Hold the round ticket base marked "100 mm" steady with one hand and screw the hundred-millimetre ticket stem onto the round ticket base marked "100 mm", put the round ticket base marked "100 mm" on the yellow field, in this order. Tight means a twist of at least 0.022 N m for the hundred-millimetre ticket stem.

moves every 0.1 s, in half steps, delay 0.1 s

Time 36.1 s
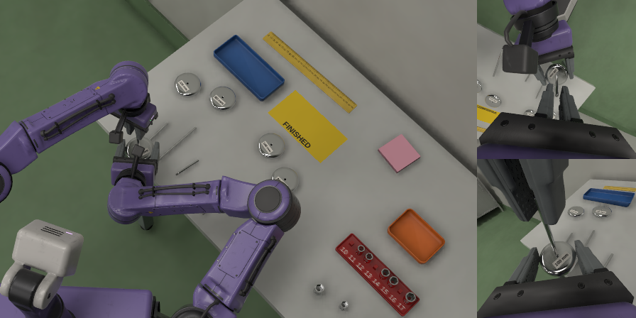C566 R457928450506550586600500494070e532870390 L457905448500600500408500539016e392851395

L498498499500342500500e518478476
L500498500502342501500
L500498500502340501500
L500500500502340501500e516488482
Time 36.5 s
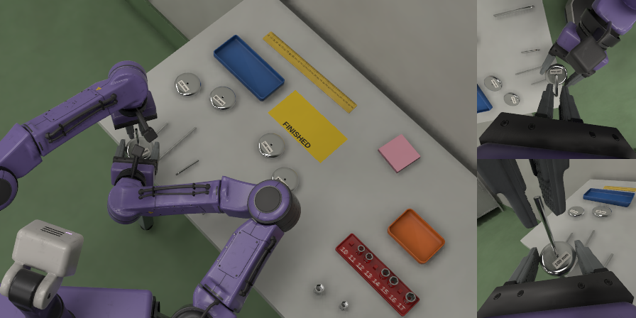C566 R457928450506550586600500494070e532870390 L457905448500600500409500458016e395847391

L500498500500356500484
L501500498501434498500e495500503
L500500500501524498500
L500500500500600500500
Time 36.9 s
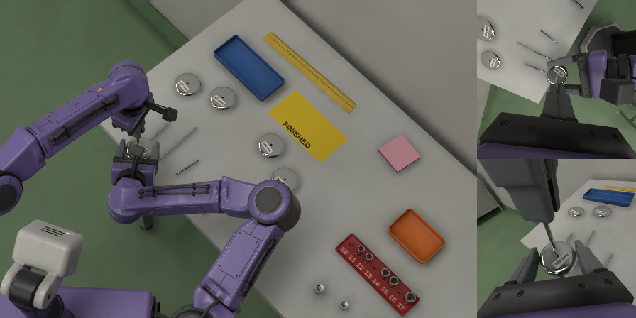C566 R457927450506550586600500494070e532870390 L457905448500600500451500413005e397845389

L498500499500638500500
L500500500500652500500e477520526
L500500500500656500500
L500500500500658500500
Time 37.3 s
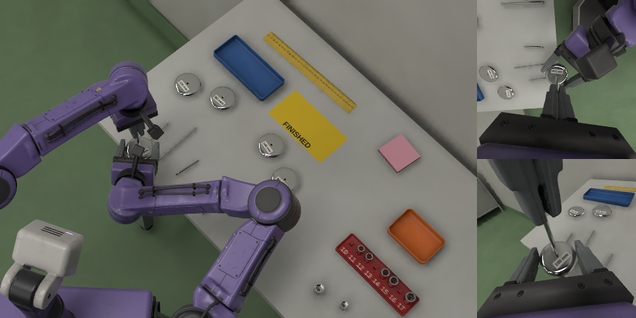C566 R457927450506550586600500493070e532870390 L457905448500600500407500463005e394847392

L498500499498660499500e479528525
L498500499498660499500
L501500498498658499500e482534524
L500498500500658500500
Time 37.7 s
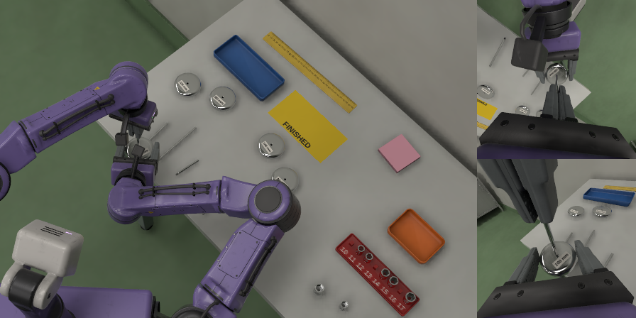C566 R457928450506550586600500494070e532870390 L457905448500600500410500544005e391851396

L500500500500658500500
L500500500500660500500e489536522
L501500498500660500500
L501500498500658500500
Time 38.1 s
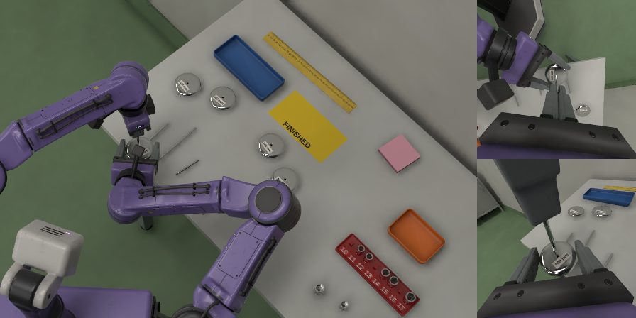C566 R457927450506550586600500493070e532870390 L457905448500600500473500596005e389856399

L500500500500658500500e493538517
L500500500500658500500
L500500500500658500500
L500500500500658500500e498540514
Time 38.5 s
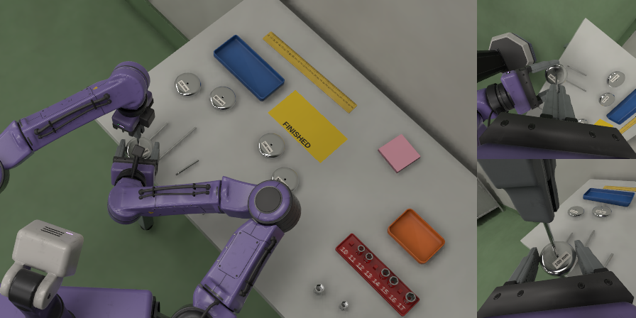C566 R457928450506550586600500493070e532870390 L457905448500600500553500585005e388861401

L501500498500660500500
L501500498500660500500
L501500498500660500500e503544511
L501500498498658499500
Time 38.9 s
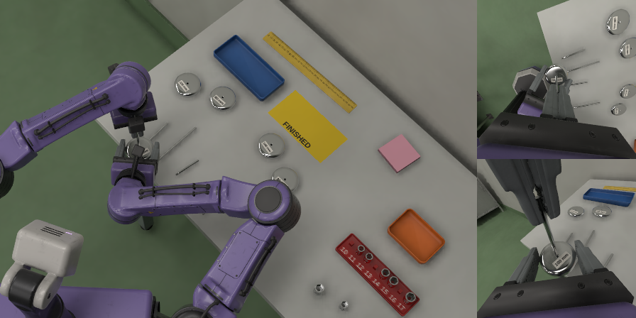C566 R457927450506550586600500493070e532870390 L457905448500600500599500517005e388867403

L500500500498658499500
L500500500498658499500e511542506
L498500499500658500500
L498500499500658500500e508530502
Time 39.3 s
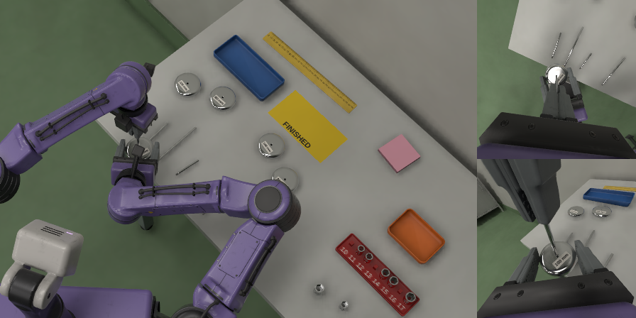C566 R457927450506550586600500493070e532870390 L457905448500600500579500438005e389873405

L498500499500658500500
L500500500500660500500
L500498500500652500500
L500500500500614500500e513524500
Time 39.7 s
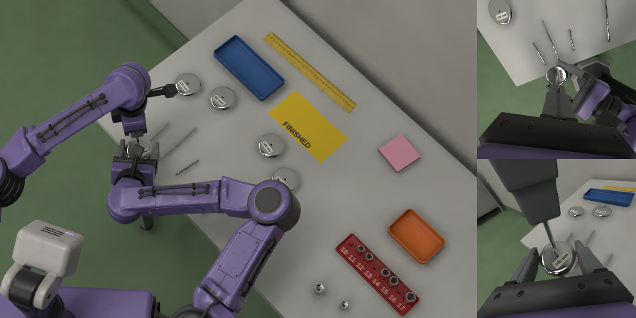C566 R457928450506550586600500494070e532870390 L457905448500600500507500400005e390877405

hold
hold
hold
hold
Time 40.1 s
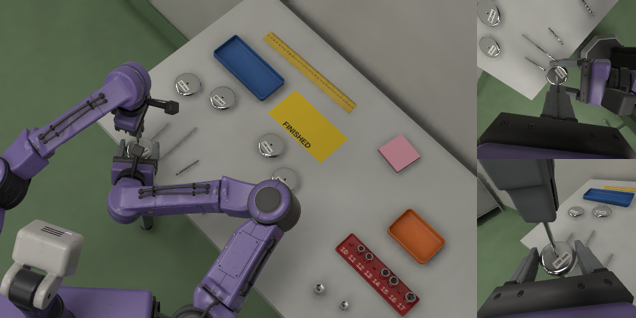C566 R457928450506550586600500494070e532870390 L457905448500600500469500405005e391880405

hold
L501498498500454500515
L501498498500408500511e489476501
L498498499500368500500
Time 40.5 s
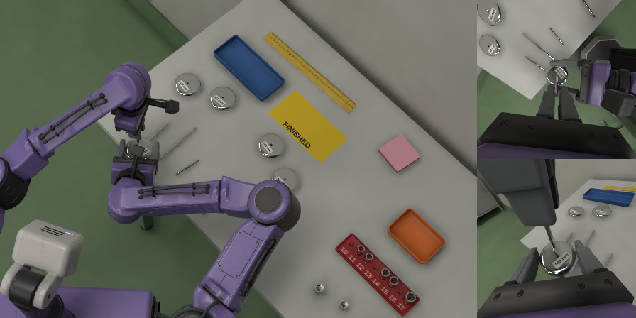C566 R457928450506550586600500494070e532870390 L457905448500600500477500403017e391880405

L498498499500350500500e487466500
L498500499500344500500
L500500500500342500500
L500498500500342500500e491462495
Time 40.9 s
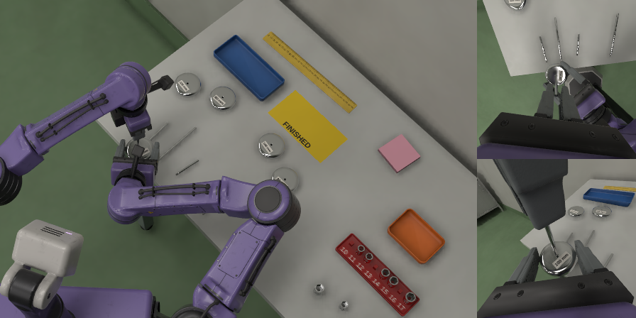C566 R457928450506550586600500494070e532870390 L457905448500600500551500414016e389875405

L500498500500340500500
L498498499500340500500
L498500499500340500500e494464492
L498500499500342500500
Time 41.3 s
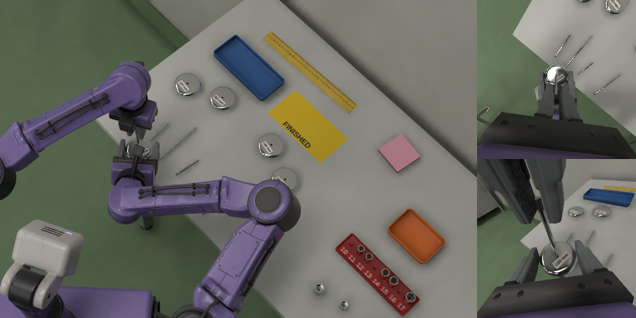C566 R457927450506550586600500494070e532870390 L457905448500600500598500481016e388869404

L500500500500342500500
L500498500500342500500e500464487
L500498500500340500500
L500498500500340500500e502468486
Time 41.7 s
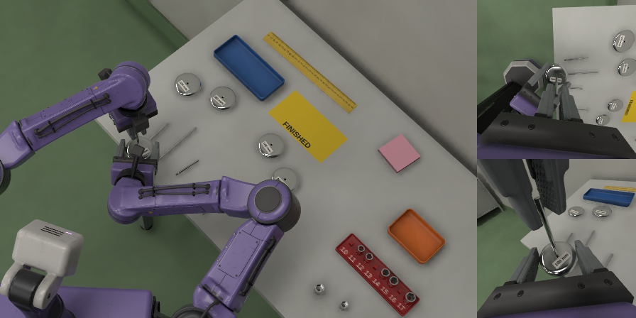C566 R457927450506550586600500494070e532870390 L457906448500600500580500560016e388863402

L500500500500340500500
L501498498500342500500
L500498500500342500500e508468482
L498498499500342500500
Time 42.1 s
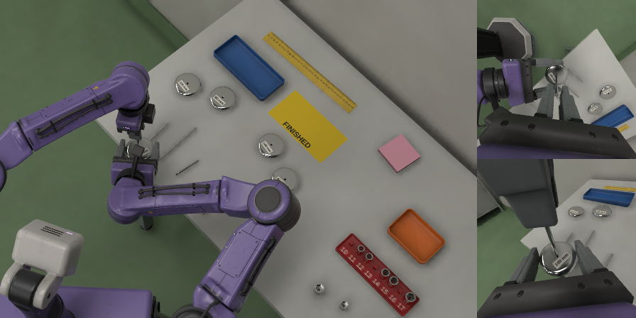C566 R457928450506550586600500494070e532870390 L457906448500600500509500600016e388858400

L498498499500340500500
L498500499500340500500e513470479
L500498500500340500500
L500498500500342500500
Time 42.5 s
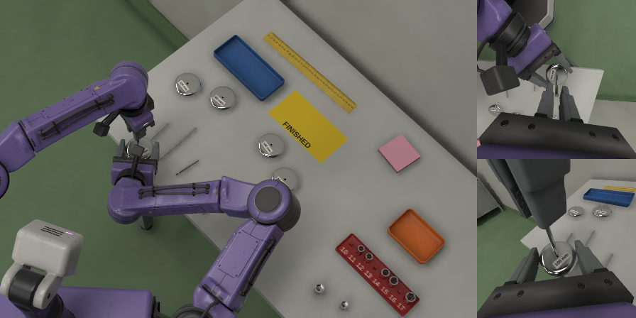C566 R457928450506550586600500494070e532870390 L457905448500600500432500573016e390852397

L500498500500342500500e517476478
L500500500500342500500
L500500500500340500500
L501500498500340500500
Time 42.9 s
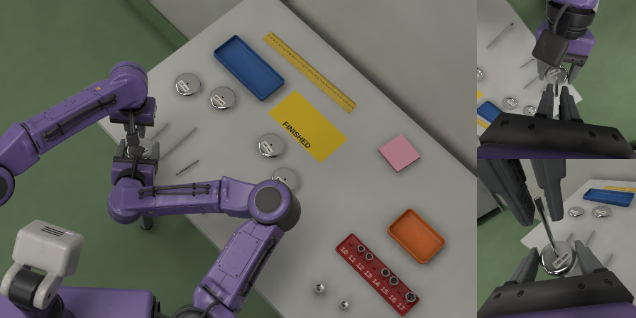C566 R457927450506550586600500494070e532870390 L457905448500600500400500499016e393849393

L498498499500340500500e521482475
L500498500500342500500e514488482
L498498499500356500484e507492490
L500498500500434500500
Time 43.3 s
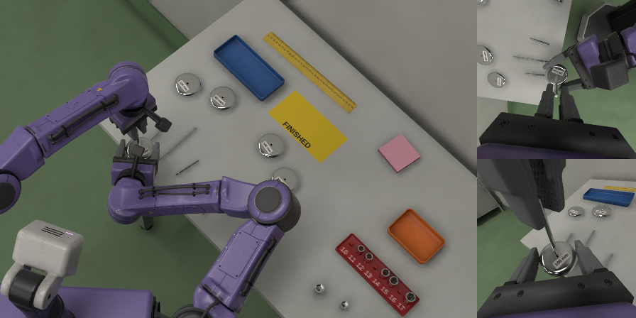C566 R457928450506550586600500494070e532870390 L457906448500600500434500425016e396846390

L500498500502524501500
L500500500500600500500e482514517
L500500500500638500500
L498500499500652500500
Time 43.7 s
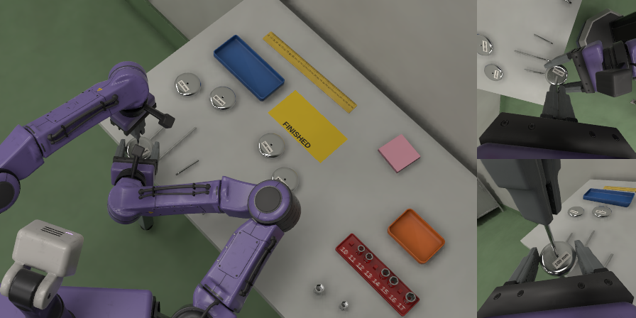C566 R457927450506550586600500493070e532870390 L457905448500600500429500429005e396846390

L498498499500656500500e475522526
L500500500500658500500
L500498500498660499500
L500500500498660499500e481530525
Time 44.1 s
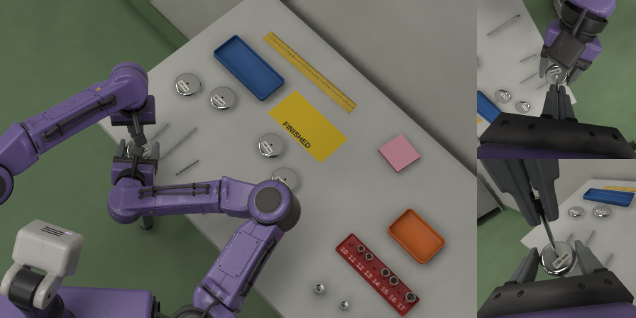C566 R457927450506550586600500493070e532870390 L457905448499600501400499503005e393849394

L500500500498658499500
L500500500500658500500
L501500498500658500500e484534522
L501498498500660500500
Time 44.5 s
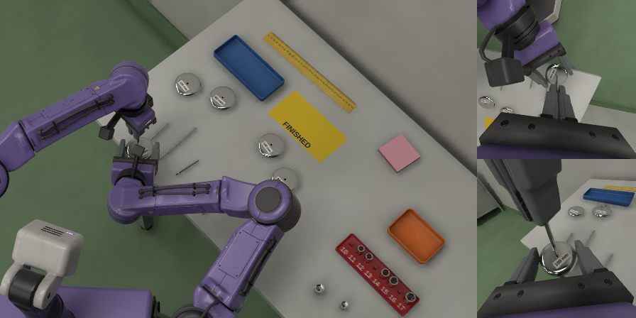C566 R457928450506550586600500493070e532870390 L457906448500600500436500577005e390853397

L501498498500660500500
L500500500498658499500e492540518
L500500500500658500500
L500500500500658500500
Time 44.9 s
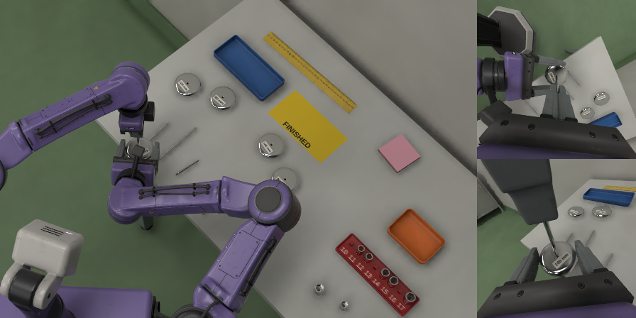C566 R457927450506550586600500493070e532870390 L457906448500600500514500599005e388858400

L500498500500658500500e496538513
L501498498500660500500
L501500498500660500500
L501500498500660500500e501540511
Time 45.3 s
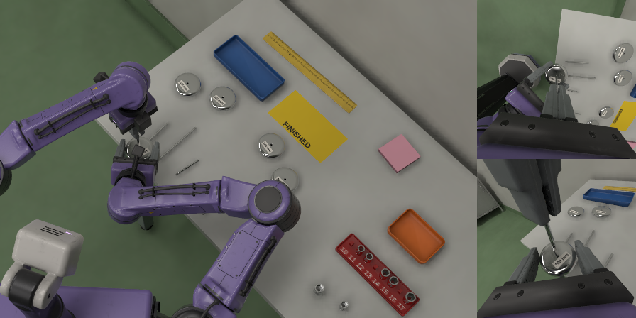C566 R457927450506550587600500493070e532870390 L457905448500600500583500556005e388864403

L500500500498658499500
L500500500498658499500e508544509
L500500500498658499500
R500500500 L501500498500658500500e508544507
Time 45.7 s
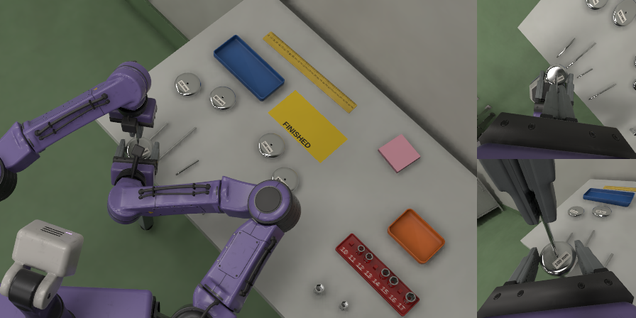C566 R457927450506550586600500493070e532870390 L457906448500600500597500476005e388870404

L498500499500658500500
L498500499500658500500e508530502
L498498499500660500500
L500498500500660500500
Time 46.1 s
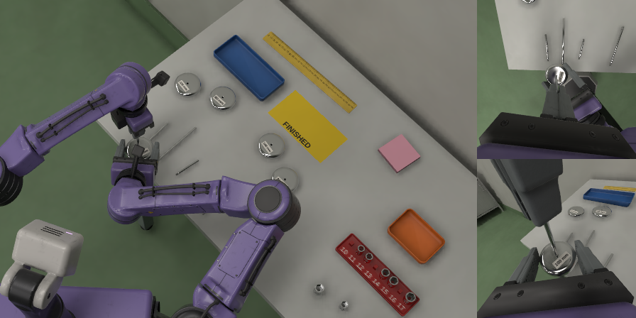C566 R457928450506550586600500494070e532870390 L457906448500600500547500412005e389876405

L501498498500652500500
L501498498500612500500
L500500500500566500500
L498498499500530500500
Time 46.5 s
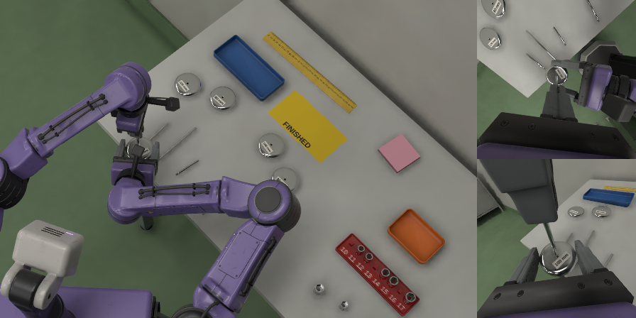C566 R457927450506550586600500493070e532870390 L457906448500600500476500403005e391879405

Le506510500
hold
hold
hold
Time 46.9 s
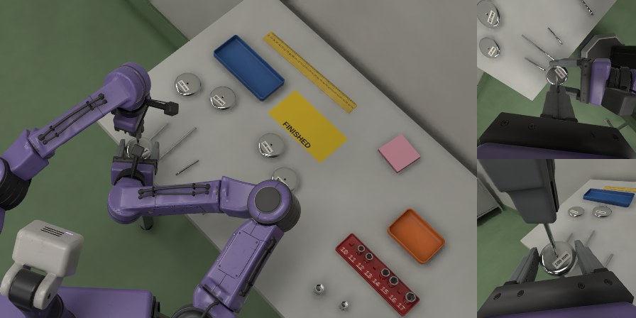C566 R457927450506550586600500494070e532870390 L457906448500600500468500405005e391881405

hold
L500498500500454500514
L500498500500406500511
L500500500500366500500
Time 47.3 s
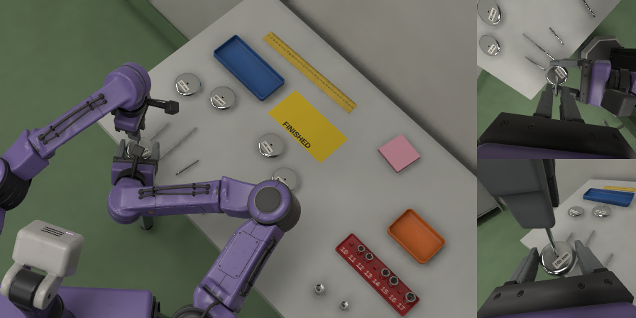C566 R457928450506550586600500493070e532870390 L457906448500600500477500403019e391881405

L500500500500350500500e485462500
L498500499500344500500
L498500499500342500500
L498500499500342500500e491464495
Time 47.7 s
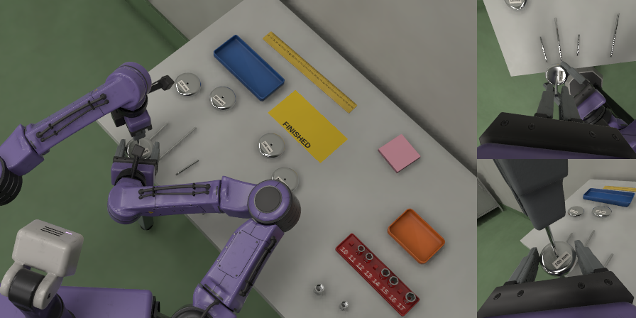C566 R457928450506550586600500493070e532870390 L457906448500600500551500414016e389875405

L500498500501342498500
L500498500501340498500
L500498500501340498500e494462492
L500498500500340500500
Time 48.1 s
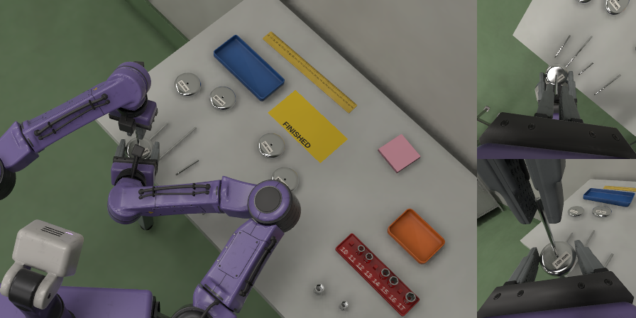C566 R457928450506550586600500494070e532870390 L457906448500600500598500481016e388869404

L500500500500342500500e500464487
L500498500500342500500
L498500499500342500500e502466488
L499498497500342500500
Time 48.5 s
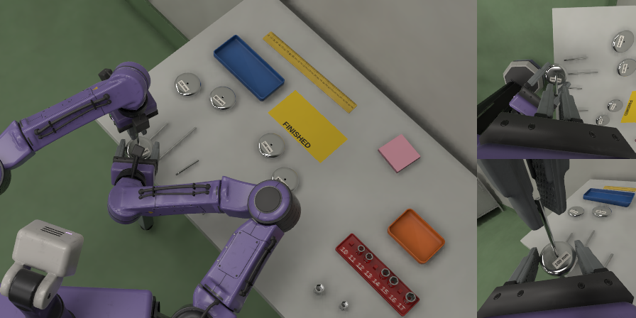C566 R457928450506550586600500494070e532870390 L457906448500600500580500560016e388863402

L499500497500340500500
L500498500500340500500e507470483
L500498500500340500500
L500498500501342498500
